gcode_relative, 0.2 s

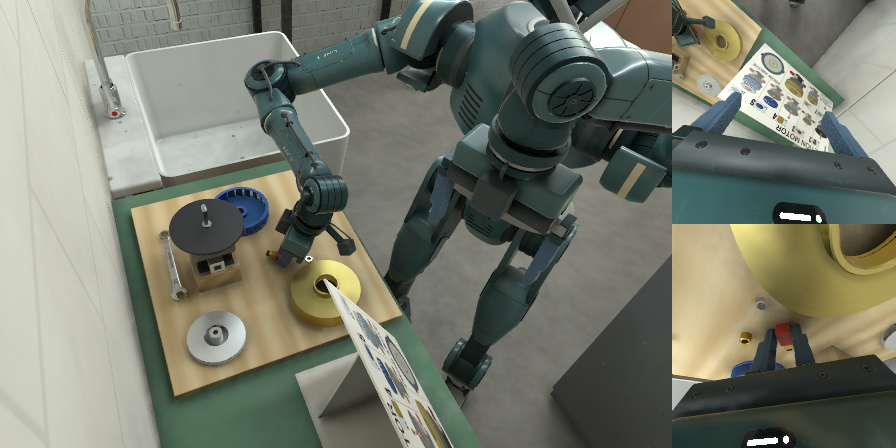R 434 -217 35, 15 -31 -94, 89 45 -1, 22. L 470 134 413, 0 0 -100, 0 100 0, 110. Base. Camera 866 233 839, -52 -40 -75, -66 74 6

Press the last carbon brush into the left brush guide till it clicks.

T1 G91 G1 X0.0 Y0.0 Z0.0 A0.0 B0.0 C0.0 S0.0
